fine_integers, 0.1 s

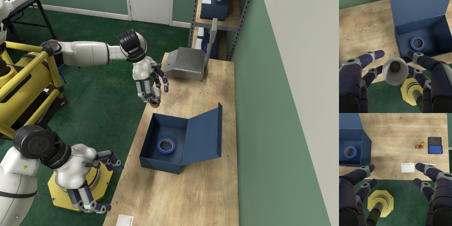R 647 -298 269, 45 2 -89, 6 -100 0, 132, tips 29 -79 234, 29 79 235, -29 79 235, -29 -79 235. L 712 261 252, 44 -10 -89, -23 -97 0, 72, tips 29 49 234, 29 -49 234, -29 -49 234, -29 49 235. Camera 916 -504 1061, -10 62 -78, 98 21 4
64651,-29797,26940,-30457,-857,-7231,13210,2945,-7909,23428,2948,7861,23474,-2948,7864,23463,-2948,-7898,23461,71205,26095,25203,29884,-3505,7081,7232,2948,4908,23447,2948,-4884,23412,-2948,-4931,23429,-2948,4880,23487

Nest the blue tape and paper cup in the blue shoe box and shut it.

64608,-29806,26994,-30402,-872,-7280,13227,2945,-7948,23420,2948,7895,23473,-2948,7860,23461,-2948,-7891,23459,73879,21595,26417,29916,-3259,7085,7278,2948,4928,23452,2948,-4914,23418,-2948,-4600,23366,-2948,4522,23382
